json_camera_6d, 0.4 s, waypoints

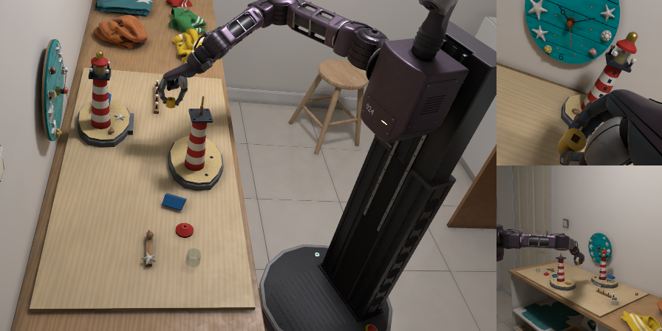R -220 -187 1477, -20 92 34, -98 -20 -2, 20, tips 14 23 104, 20 56 105, 5 55 105, -9 36 47, -18 35 43. Base. Camera 1032, 17 -75 -64
{"arm": {"position": [-0.220, -0.187, 1.477], "rotation": [-0.048, 0.341, -0.939, -0.979, -0.201, -0.023], "gripper": 0.020, "thumb": [0.014, 0.023, 0.104], "index": [0.020, 0.056, 0.105], "middle": [0.005, 0.055, 0.105], "ring": [-0.009, 0.036, 0.047], "little": [-0.018, 0.035, 0.043]}, "base": [0.000, 0.000, 0.000]}

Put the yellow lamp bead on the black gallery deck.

{"arm": {"position": [-0.118, -0.223, 1.362], "rotation": [0.173, 0.366, -0.914, -0.978, -0.049, -0.204], "gripper": 0.006, "thumb": [0.014, 0.033, 0.101], "index": [0.019, 0.049, 0.103], "middle": [0.005, 0.051, 0.104], "ring": [-0.009, 0.036, 0.046], "little": [-0.017, 0.034, 0.044]}, "base": [0.000, 0.000, 0.000]}
